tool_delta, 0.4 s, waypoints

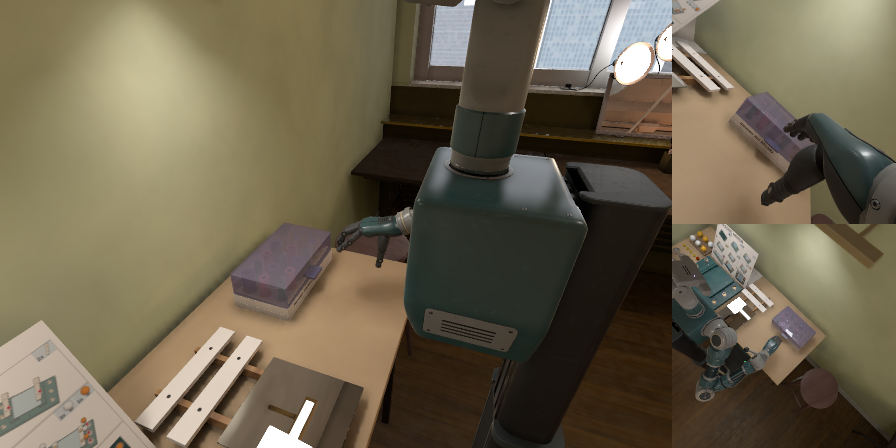R 59 536 777, -39 92 9, -91 -40 13, 96, tips 15 -9 124, 21 102 125, 4 102 125, -12 103 121, -28 102 104. Base. Camera 687, 0 49 87, 100 1 0

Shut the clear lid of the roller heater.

done
